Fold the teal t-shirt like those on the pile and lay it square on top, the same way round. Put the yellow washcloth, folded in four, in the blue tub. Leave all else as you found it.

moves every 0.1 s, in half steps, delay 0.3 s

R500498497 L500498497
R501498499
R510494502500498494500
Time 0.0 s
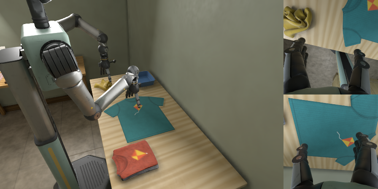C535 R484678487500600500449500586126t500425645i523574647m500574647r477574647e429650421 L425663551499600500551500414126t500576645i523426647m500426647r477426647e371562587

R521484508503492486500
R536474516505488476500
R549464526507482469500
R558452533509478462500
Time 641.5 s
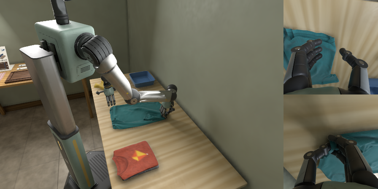C535 R545716490487599495407486466000t500495642i523501644m500513648r477503644e483643450 L435702514503600501466500594047t500533645i523468647m500469647r477469647e398610574

hold
hold
R500498500502500496500t500507497r500499500
R503498500503500494500t500503499i500502501m500490496r500501501
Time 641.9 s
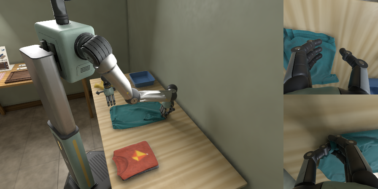C535 R545716490487599495407486466000t500495642i523501644m500513648r477503644e483642450 L435702514503600501466500594047t500533645i523468647m500469647r477469647e398610574

R503496500503500494500t500495502i500508502m500497498r500507502
R503496500503500494500t500494502r500506502
R503498503502500493500t500490502i500510502m500501498r500509502
R503498503502500493500t500487502i500510501m500505499r500509501
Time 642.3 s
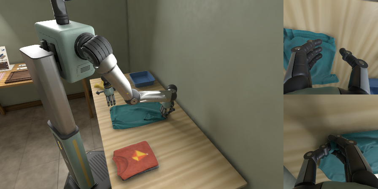C535 R546716490490599496407489466000t500494643i523503645m500513648r477505645e483643448 L435702514503600501466500594047t500533645i523468647m500469647r477469647e398610574

R500498500t500486501i500511501m500510499r500511501
Rt500489500i500510500m500510500r500510500
Ri500507500
Rt500497500
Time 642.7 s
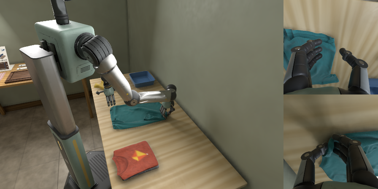C535 R547716490494600498406493466016t500482645i523515647m500516646r477515647e482644446 L435702514503600501466500594047t500533645i523468647m500469647r477469647e398610574

Rt500499500m500501500r500502500
R500498500501500499500
R507496502503500489500
R515496505506500480500
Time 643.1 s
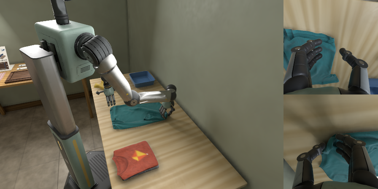C535 R547716490494600498406493466029t500476645i523522647m500523647r477522647e482644446 L435702514503600501466500594047t500533645i523468647m500469647r477469647e398610574

R518498505508500476500
R520498506509500478500
R518496508508500482500
R519496509506498486500
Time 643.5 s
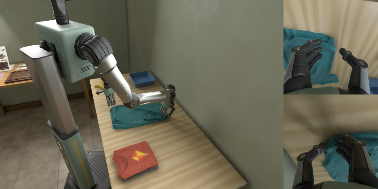C535 R551716491506600501406506466029t500476645i523522647m500523647r477522647e482645439 L435702514503600501466500594047t500533645i523468647m500469647r477469647e398610574

R521496508505498487500
R520496506505500487500
R515494505505500487500
R510490502505502487500t500499500i500501500m500501500r500501500
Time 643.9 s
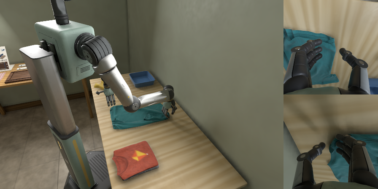C535 R556716493517598506408518466029t500476645i523522647m500523647r477522647e484644432 L435702514503600501466500594047t500533645i523468647m500469647r477469647e398610574

R503474500506506492500
R497458497506508495500r500501500
R495440494504510496500i500501500e473514509
R490432493504512499500t500499500i500501500m500501500r500501500
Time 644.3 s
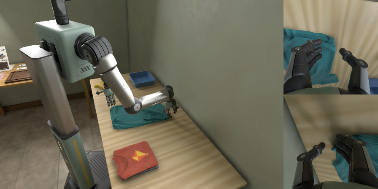C535 R559713494525597509409526468030t500475645i523523647m500523647r477523647e484644428 L435702514503600502466500594047t500533645i523468647m500469647r477469647e398610574

R478432485504520502500
R465438477504526507500i500501500r500501500
R446442465504530510500t500499500
R436448461504528510500
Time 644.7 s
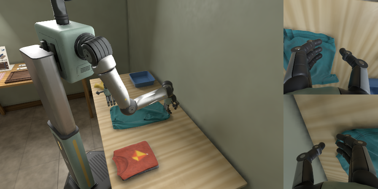C535 R557700492527596510406528479032t500475645i523524647m500524647r477524647e476648431 L435702514503600501466500594047t500533645i523468647m500469647r477469647e398610574

R454468471500518506500e438508530
R482488489e476504489
R497498497499502501500e495502477
Re498502480
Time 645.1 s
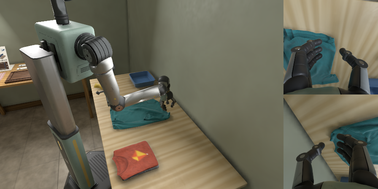C535 R546690485523597508403523497033t500474645i523524647m500524647r477524647e459651444 L435702514503600501466500594047t500533645i523468647m500469647r477469647e398610574

hold
Re498502480
hold
Re501502480
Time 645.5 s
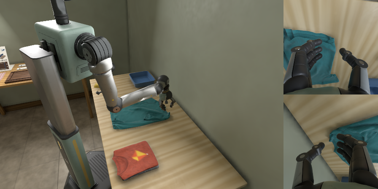C535 R546690485522597508402522498033t500474645i523524647m500524647r477524647e458652440 L435702514503600501466500594047t500533645i523468647m500469647r477469647e398610574

R485492492500506500500i500501500m500501500r500501500
R459484473503516506500
R439480464504526507500e451504483
R438484465504528507500e456502473
